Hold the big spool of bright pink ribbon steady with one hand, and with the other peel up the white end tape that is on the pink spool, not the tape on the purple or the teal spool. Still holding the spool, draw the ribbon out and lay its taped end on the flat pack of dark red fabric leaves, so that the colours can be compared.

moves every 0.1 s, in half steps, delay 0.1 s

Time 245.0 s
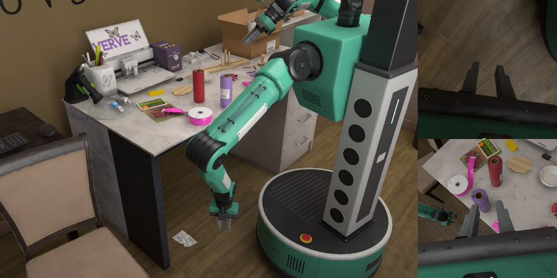C533 R539613605430571493491501600027e632587683 L514777509500600500598500482027e499645458

R503542500e499544498 L502540499e498544501
R503542500e499544498 L502542499e498546501
R503542500e499546498 L501542502e498546501
R503544500e497546500 L501544502e501548502
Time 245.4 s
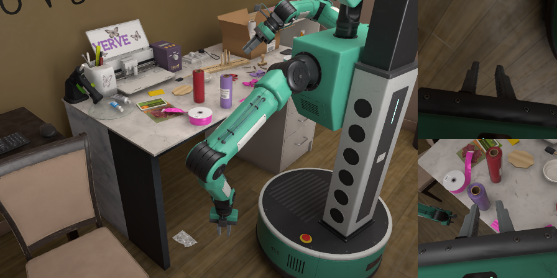C533 R539622606430571493491500600027e632596683 L514786509500600500598500482027e499654458

R502542499e497542500 L500540500e501544502
R502538499e499540498 L502538499e500540500
R503536500e499540498 L502536499e497540500
R503540500e500544500 L500540500e498544501
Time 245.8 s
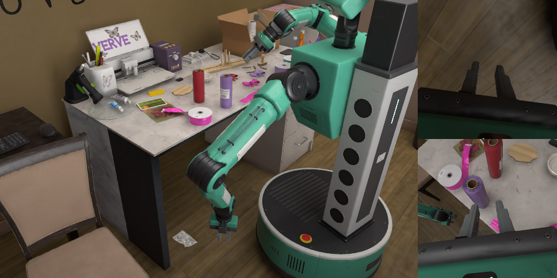C533 R539632605430571493491501600027e632605683 L514797509500600500598500482027e500664458

R503542500e497546500 L500542500e501546502
R502540499e497542500 L500540500e501544502
R502536499e499538498 L500536500e498540501
R503538500e499540498 L500536500e498540501
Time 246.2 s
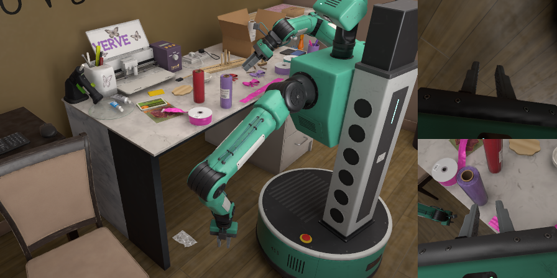C533 R539641606430571493491501600027e632615683 L514805509500600500598500482027e500673458

R503540500e500542500 L502540499e500542500
R503542500e500544500 L502542499e501544502
R503538500e499542498 L500540500e500544500
R503540500e499544498 L500540500e500544500
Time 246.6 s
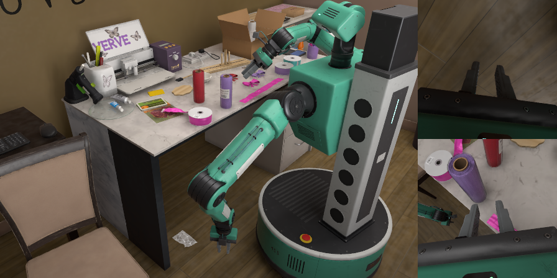C533 R539650606430571493491501600027e632623683 L514814509500600500598500482027e499681458

R502540499e499544498 L500540500e498544501
R502542499e497544500 L500540500e498544501
R502538499e499542498 L500538500e498542501
R504534499e499538498 L502532499e497538500
